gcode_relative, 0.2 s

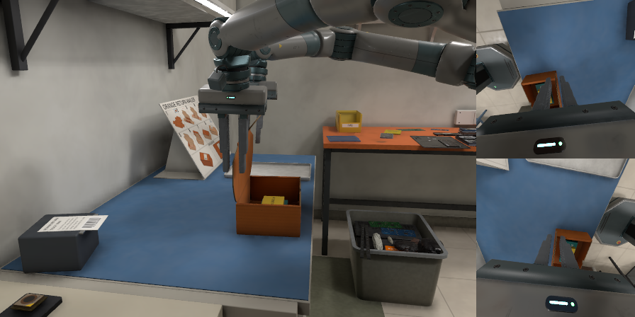R 723 -135 175, 4 17 -98, -100 1 -4, 22. L 713 189 177, 4 -17 -99, 100 2 3, 22. Base. Camera 562 947 374, 18 -96 -23, -98 -18 -2

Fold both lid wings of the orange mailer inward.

T1 G91 G1 X-0.9 Y0.3 Z0.0 A0.0 B0.1 C0.0 S0.0
T2 G91 G1 X-0.2 Y-0.2 Z-0.4 A-0.1 B-0.1 C0.0 S0.4
